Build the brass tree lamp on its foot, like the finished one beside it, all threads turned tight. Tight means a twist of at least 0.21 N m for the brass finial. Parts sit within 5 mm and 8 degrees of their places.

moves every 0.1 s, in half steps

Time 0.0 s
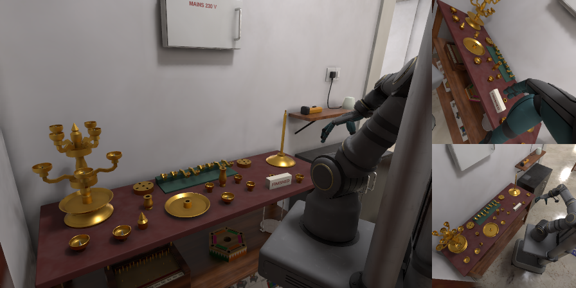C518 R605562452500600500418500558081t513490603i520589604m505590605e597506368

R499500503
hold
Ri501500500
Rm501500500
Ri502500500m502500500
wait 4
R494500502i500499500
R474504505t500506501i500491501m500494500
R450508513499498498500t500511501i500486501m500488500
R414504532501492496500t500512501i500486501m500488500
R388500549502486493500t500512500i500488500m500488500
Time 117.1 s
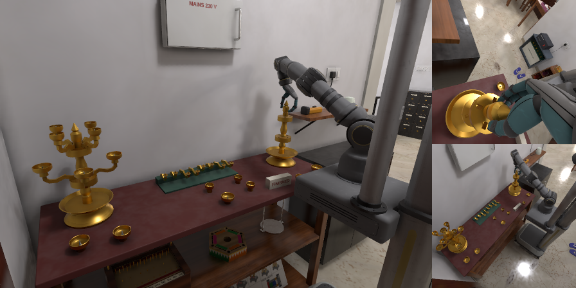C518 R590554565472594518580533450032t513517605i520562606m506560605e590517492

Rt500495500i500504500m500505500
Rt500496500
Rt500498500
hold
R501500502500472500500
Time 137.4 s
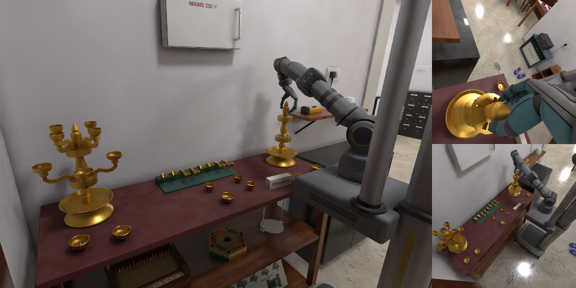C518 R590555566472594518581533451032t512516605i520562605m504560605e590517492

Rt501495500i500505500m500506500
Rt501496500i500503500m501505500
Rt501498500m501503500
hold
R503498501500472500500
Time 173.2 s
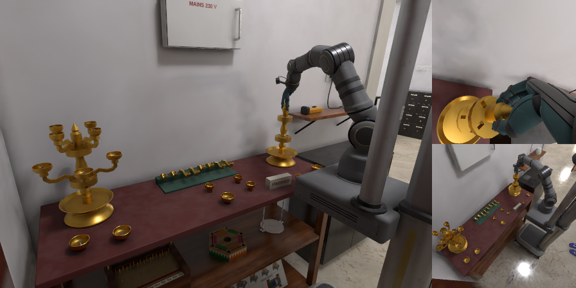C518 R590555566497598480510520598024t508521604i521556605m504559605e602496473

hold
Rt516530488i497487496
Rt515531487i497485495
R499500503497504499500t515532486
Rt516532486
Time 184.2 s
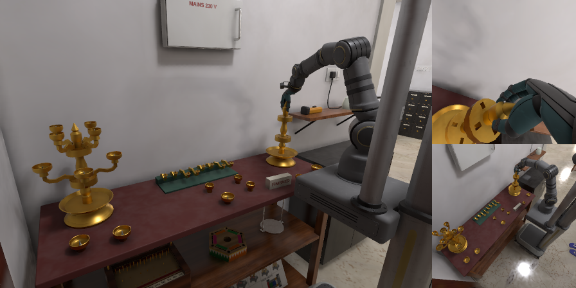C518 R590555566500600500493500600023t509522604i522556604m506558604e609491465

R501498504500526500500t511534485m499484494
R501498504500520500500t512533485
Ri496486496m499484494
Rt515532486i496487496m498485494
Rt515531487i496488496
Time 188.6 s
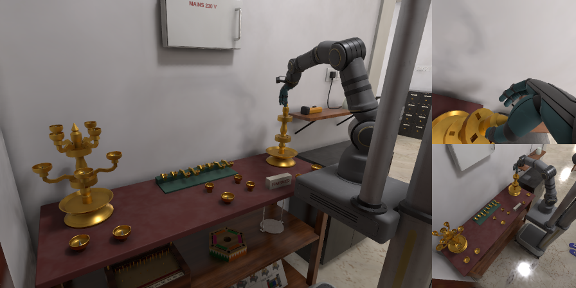C518 R587549568500600501497499600046t512509604i520567605m505568605e607492465

R517496494500460500500t501502500
R517494494500454500500
R515496495500460500500
R508496497500474500500
hold
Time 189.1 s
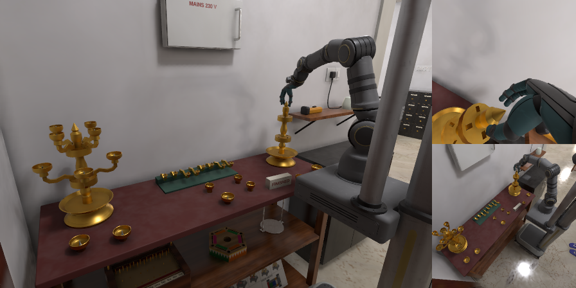C518 R590549566500600501469499595044t513511604i520567605m505568605e614490466

hold
hold
hold
R503514501t500503500i500499500m500499500
R501526502t501508500i500496500m500496500
R501534502t500504500i500498500m500498500
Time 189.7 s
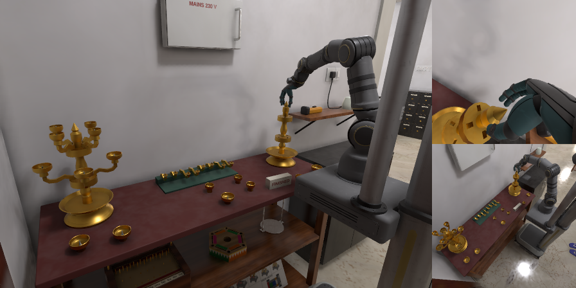C518 R590550566500600501468499595041t513513604i520566605m505567605e614490466

R500530500t501513498i500493499m500494499
R500522500t500497500i500501500m500501500
R500514500t500498500i500498500m500498500
R501508502i500496501m500496501
Ri500495500m500490500
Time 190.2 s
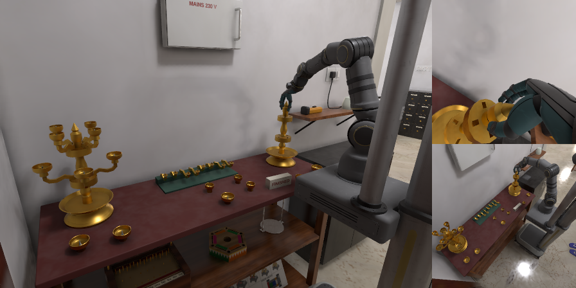C518 R590555566500600501468499595035t513515604i520562605m505563605e613491467

Ri500495500m500495500
Ri500494500m500495500
Rt500505500i500497500m500498499
Rt501518497i499492498m500492497
Rt503531490i498486495m500486494
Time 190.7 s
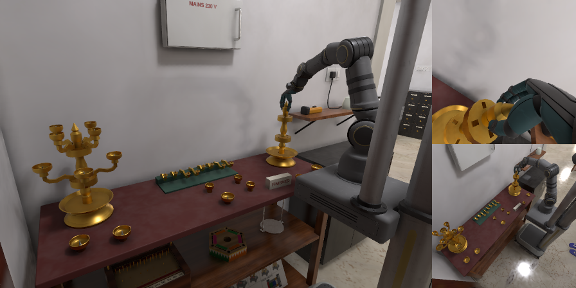C518 R590555566500600501468499595026t513519604i520557605m505557605e613491467

R500500500500506500500t504537483i497481492m499482491
R500500500498532501500t504536484
R501500502498560501500t504537483i497479492m499479491
R501500502500582500500e435514482
R503498503502588499500m501480491
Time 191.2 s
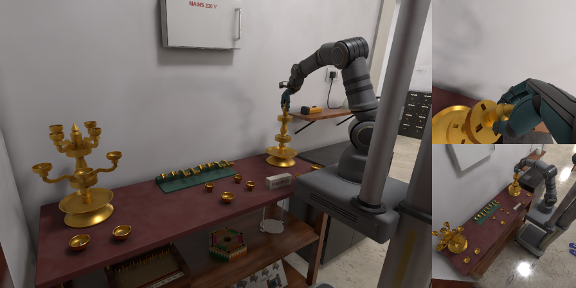C518 R589555566499600500500500600023t505520603i518554605m503557605e608491465

R505498502502566499500t512534485i499482493
R509498501502538499500t516531488i499485495m501482493
Rt518527491i499489497m499484494
Rt519523493i498492497m498486495
Rt521518495i498494498m498488495
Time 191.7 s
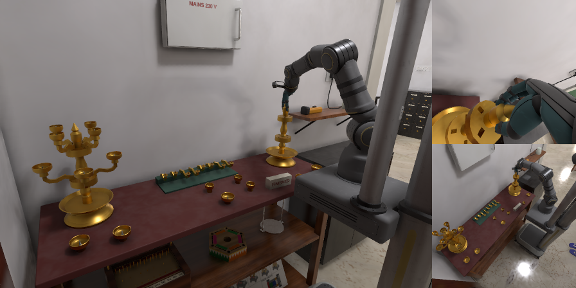C518 R589555567499600501522499598022t503520603i521553605m507558606e600494464

Rt518514497i498495498m498490496
Rt505508499i499497499m499494498
Rt491499500i501500500m501500500
Rt488497500i501501500m501501500
Rt489497499i500502500m501502500
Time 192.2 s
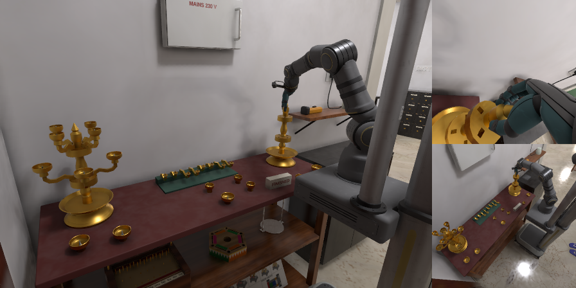C518 R589555567500600501523499597027t510518604i522554605m507560606e600494464

Rt491499498i500502500m500502500
Rt493499499i499502500m500502500
Rt499494500i500509500m499507500
Rt505494501i499511500
Rt508496501m499504499
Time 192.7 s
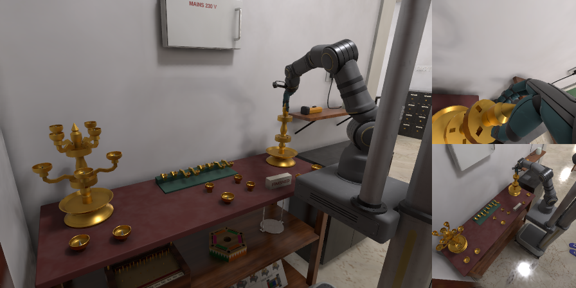C518 R590555566500600501523499597040t506512604i521565605m507566606e600494464

Rt507499501i499504500
Ri499500500
Rt503501500m499500500
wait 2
Rt500498500i500502500m500501500
Rt500498500
R492494503
R481486507m500501500
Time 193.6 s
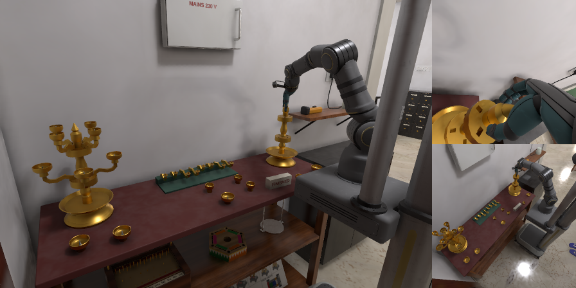C518 R589555567500600501523499597043t512511604i520568605m506567605e600494464

R471480508503500501500
R467478509
R473484507
R483490506500500500500
hold
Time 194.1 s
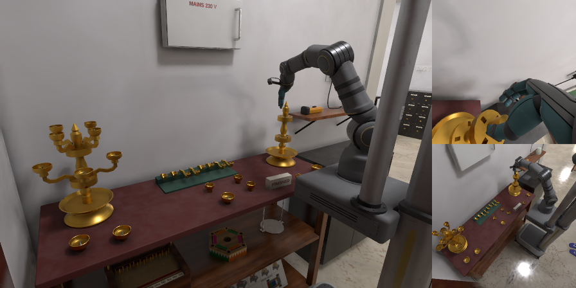C518 R584551568499600502523498597044t512511604i520568605m505568605e597496465

hold
hold
R478504497499488498500
R453510493499474496500t500503500i500497500m500497500
R416522483499456492500t500509500i500492500m500492500
R391534472499442490500t501504500i500498500m500498500
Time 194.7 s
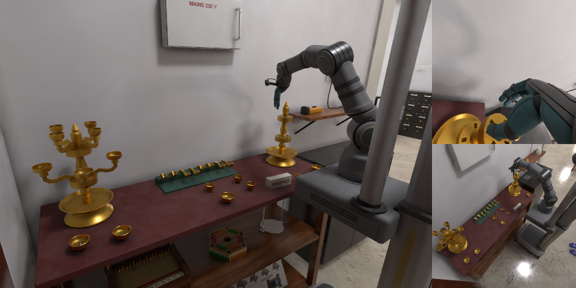C518 R577553567501600501511499599039t512513604i520565605m505565605e597496465

R373544464500430487500t501517497i499492499m500493498
R370550456500424487500t500502500i500497500m500497500
R374552453502422487500t500502500i500496500m500496500
R377552450504420488500t500499501i501497500m500497501
R381550450507418489500t501506499i500497499m500497499
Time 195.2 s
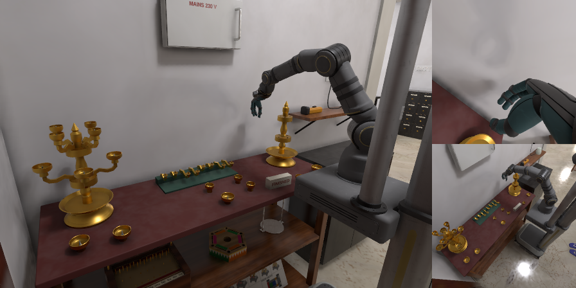C518 R550563558510599505458500591025t513521604i520559605m505559605e595497466

R385550449507418489500t502522493i499489498m499490497
R389550448509418490500t500501500i500500501m500499500
R392552446510420492500t501511497i499494499m500494499
R396556445513420494500t499488503i501504501m501504502
R399556446513418494500t499491502
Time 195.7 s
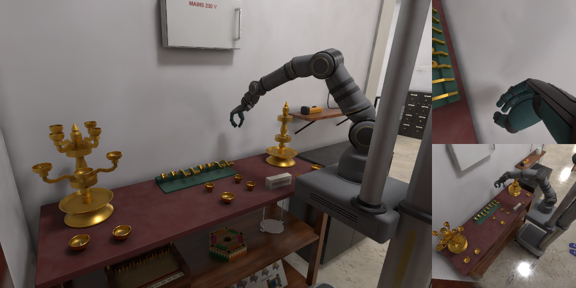C518 R526574547511598519414500551008t514532602i519553604m505553604e593500472

R400560444513418495500
R400564444512418498500
R401570441513420500500
R401576439513420502500
R402582439513422502500
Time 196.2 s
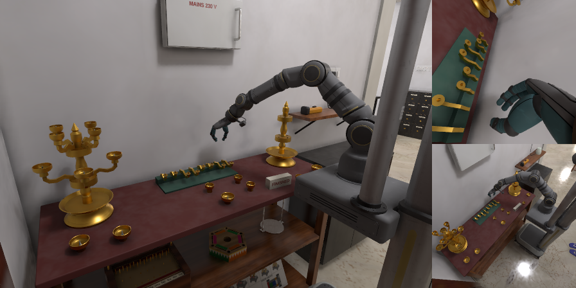C518 R504588535499595532400501494022t512522604i520556605m506557605e590510484

R407588439512426504500e461594552
R415590443510432505500
R425588448508442506500
R444574460506460504500
R466554474503478503500
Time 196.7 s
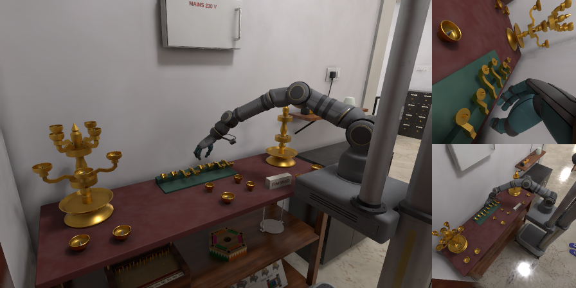C518 R486606524481592534414501450022t512522604i520556605m506557605e581530492

R485530488
R494512496
hold
R500500500
hold
hold
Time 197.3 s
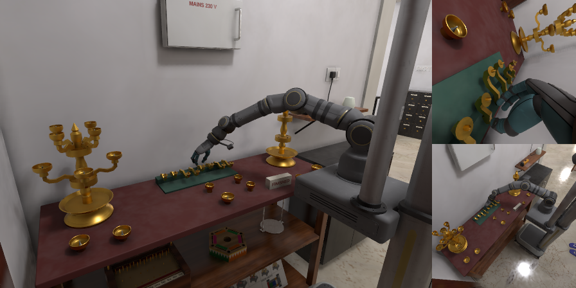C518 R483610522479592534416500446022t512522604i520556605m506557605e579535492

R503514501
R505528502t500502500i500499500m500498500
R505536502503500501500t501504500
R505530502t500501500
R503520501t500503500i500499500
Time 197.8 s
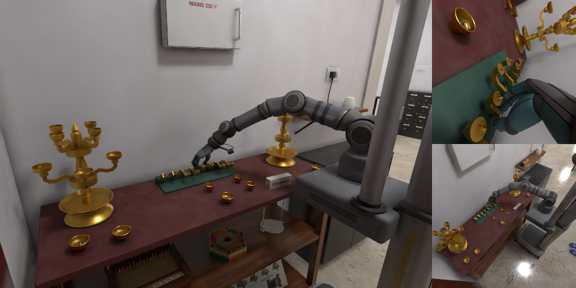C518 R484616522478591535416500446018t513524604i520556605m506555605e579537493

R503510501500500500500t500499500
hold
Rt500501500i500498500m500498500
Rt500504500i500496500m500495500
Ri500496500
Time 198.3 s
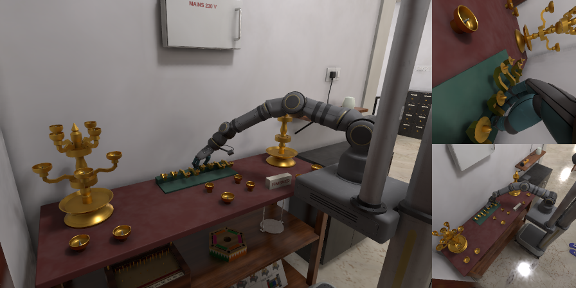C518 R484617522478591535416500446014t513526604i520553605m506552605e579538493

Ri500496500m500495500
Rt500503500i500495500m500495500
Rt500503500m500495500
Rt500503500i500495500m500495500
Rt500499500i500495500m499500500
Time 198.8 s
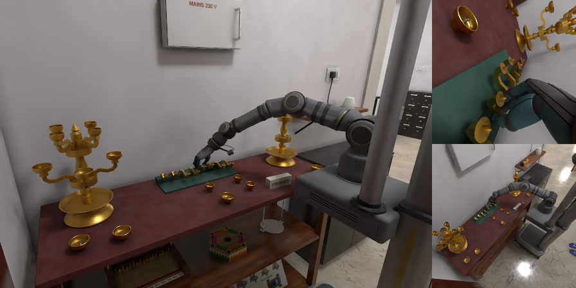C518 R484617522478591535416500446006t513529605i521547606m506547606e579538493

Rt500501500i499499500m499498499
Rt500506498i499499499m499497498
R503496501t501510497i499498498m500495498
R503484501t501509497
R503468501i499496499
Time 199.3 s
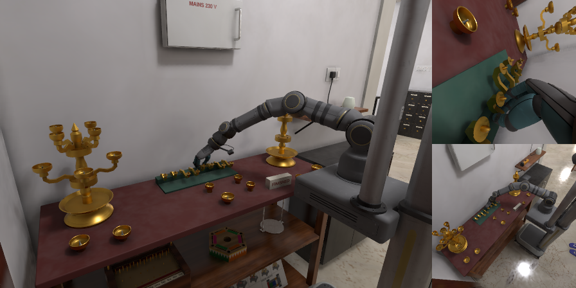C518 R484616522479591535416501446004t513530604i520547605m506547605e579538493

R503460501
R503460501t500507498
R501472502m499495498
R500484500
hold
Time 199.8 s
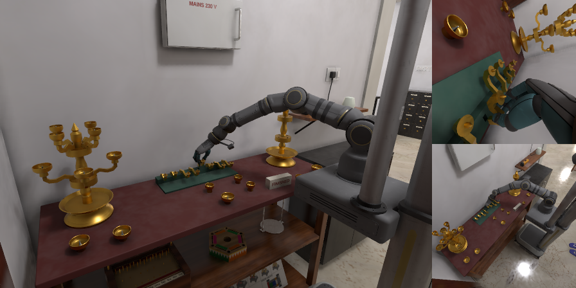C518 R484610522479591535416500447004t513530604i520547606m505546605e580534493

hold
hold
R515480507500502500500
R533460516498506501500
R564438531497514499500
R591428542496520499500
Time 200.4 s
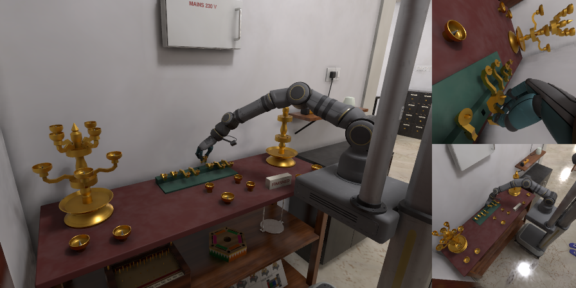C518 R488605524480591535414500449004t513530604i520547606m505546605e584528494

R610424549496524499500
R620424552496526499500
R623426550495528498500
R626426547495528498500
R628428545493530498500e577426460
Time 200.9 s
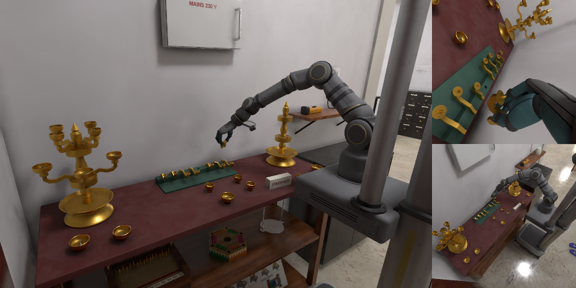C518 R513589535487593535406499466004t513530604i520547606m505546605e602509492

R627428543493532498500
R626428541493534498500
R628428540494534500500
R630428539494536500500
R630430538494536500500
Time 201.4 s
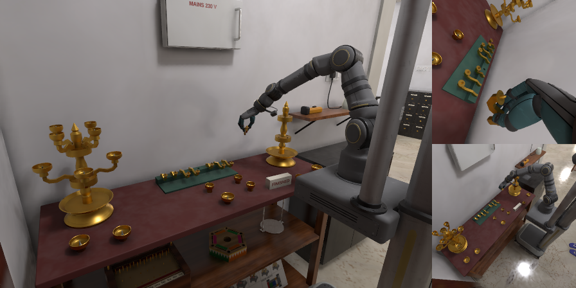C518 R540574543495594534401498490004t513530604i520547606m505546605e616496481

R630432538496534499500t499507498m500496498
R630434539496534499500
R633436541496532499500
R631438541496528501500
R628444538496522501500
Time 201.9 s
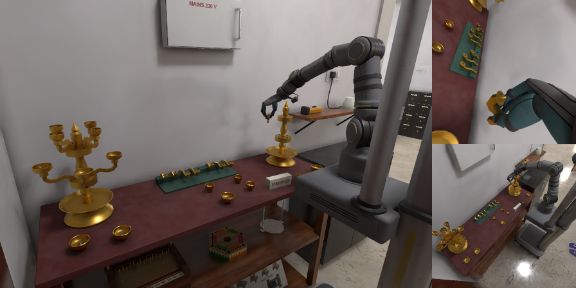C518 R568560551502595531401498514004t512529604i520547605m505546605e623490468

R619452537496516501500
R595468530
R567484521
R536496513
hold
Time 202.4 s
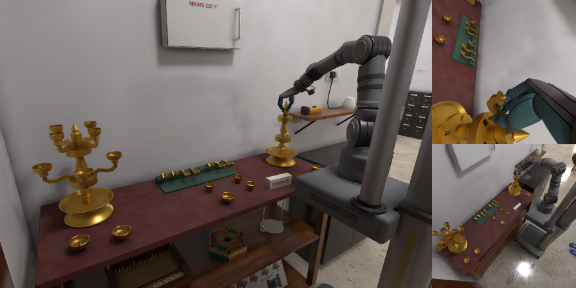C518 R587554556504596529402497521004t512529604i520547605m505546605e626489466

R505500502
hold
R501498502500502500500
hold
hold
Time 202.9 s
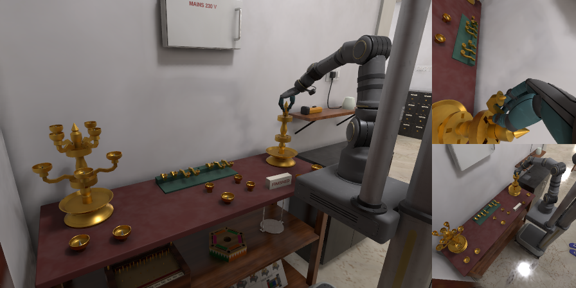C518 R587554557504596529402498522004t512530604i520547605m505546606e626489466

R501500502
hold
hold
R501502502502504499500
R498506501504508499500
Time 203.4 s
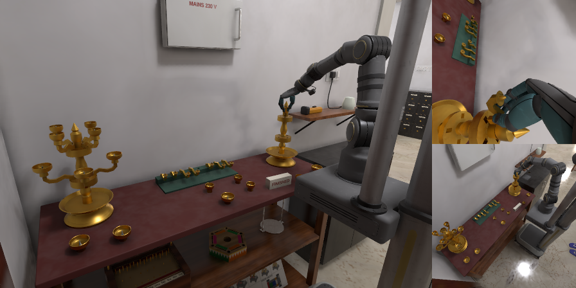C518 R587554557504596529403498522004t512530604i520547605m505546606e626489466

R498508501504508499500
R498510501502506499500
R498510501502504499500
R498512501
R499512503
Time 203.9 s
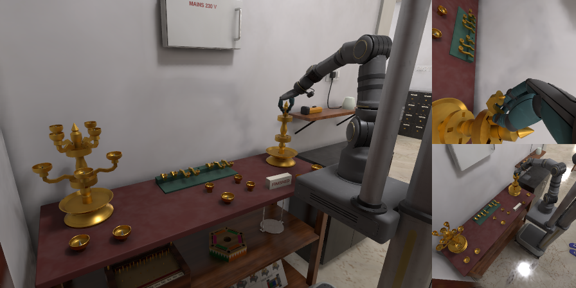C518 R587556557506595531404498527004t512530604i520547605m505546605e625489465

R501512502
R501508502
hold
hold
hold
R500506500502500499500
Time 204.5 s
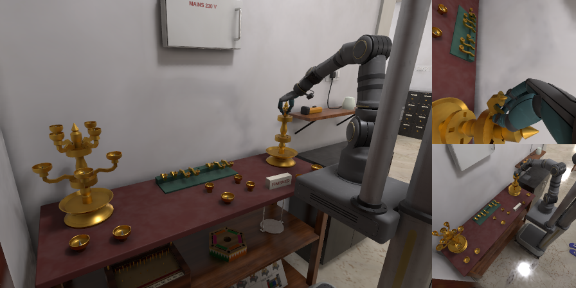C518 R587558557506595531404498527004t512530604i520546605m505546605e625489465

R500514500506500498500
R500518500508500497500
R500518500508500497500
R502512499506500498500
hold
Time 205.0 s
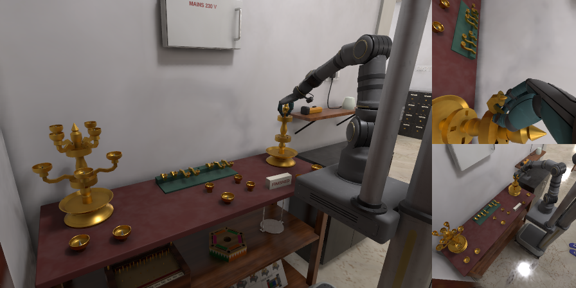C518 R587561556508593535404498527004t512530604i520546605m505546605e625489464

R501502502
hold
hold
R504500501500488500500
R509500501500478500500
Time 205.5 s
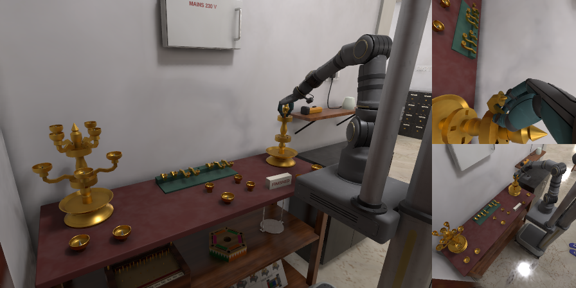C518 R587561556508593536403498525004t512530604i520546605m505546605e625489464

R509500501500478500500
hold
hold
hold
hold
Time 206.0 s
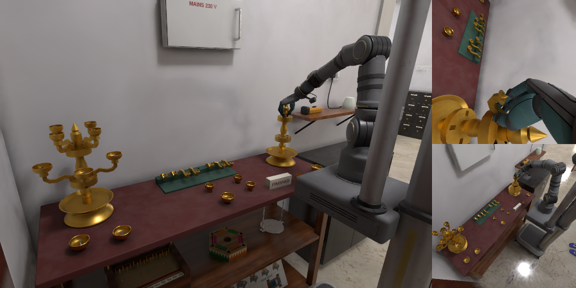C518 R587561556504593537401498516004t512531604i520547606m506547606e626489466

R509502501500492500500
R511502500500484500500
R511502500500484500500
Rt499505499i499493498
hold
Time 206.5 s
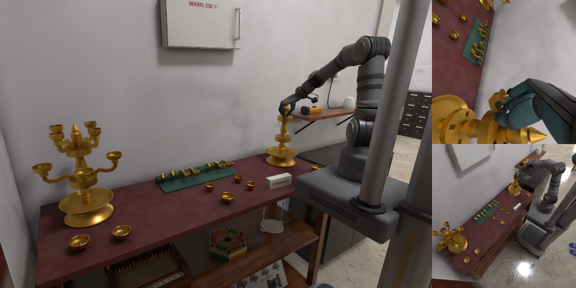C518 R588561556501593537400498508004t513532604i520549606m506547606e626490467

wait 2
Rt499503499i499495498m500496498
Rt500501499i500498499m500498499
Rt500499500i500501500m500501500
Rt500498500i500501500m500501500
Rt500497501i499501500m500501500
Rt500497500i499501499m500501499
Rt500496500i499504499m500504499
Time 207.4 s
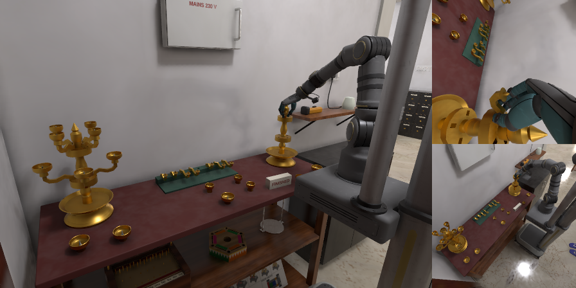C518 R588561556501593537400498508010t513529604i520553607m506551607e627490467

Ri500502499
R503500501t500497500i500501499m499503499
Ri500499499m499500499
R501498502t500496501i500501500m500502500
R495486504t500496500i500502500m500502500
